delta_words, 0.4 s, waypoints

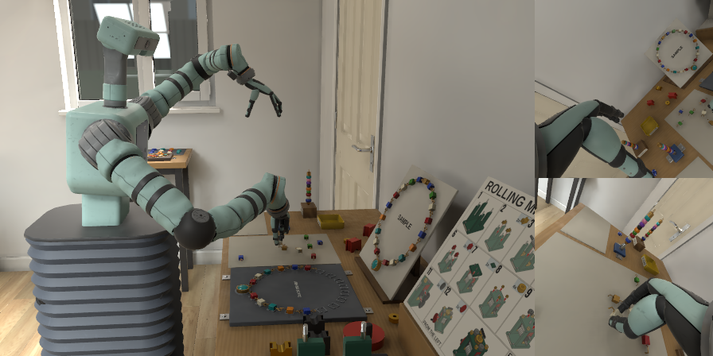R 30 519 1309, -6 100 -3, 45 6 89, 2, tips 16 28 104, 14 49 104, 5 36 55. L -15 175 1525, 0 100 0, -100 0 -8, 81, tips 13 10 103, 18 -89 104, 3 -90 105. Base. Camera 567, 0 24 97, 100 1 0

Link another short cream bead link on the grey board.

R right 73 down 1 near 89 tipnear 3 cw 5 tipleft 6 close 2t500508497i500494498m500501498 L near 1 B500500500
